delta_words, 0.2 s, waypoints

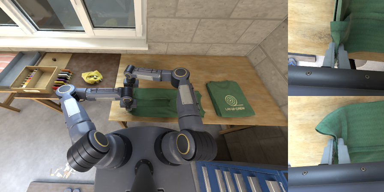R -101 746 471, -5 100 0, 100 5 -3, 7. L -109 746 299, -5 100 0, 100 5 -3, 5. Base. Head -2 61. Camera 1580, 0 88 48, 100 0 0

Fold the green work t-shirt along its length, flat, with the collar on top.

R right 9 up 16 tipleft 1 open 1 L right 9 up 16 tipleft 1 close 5 E500500
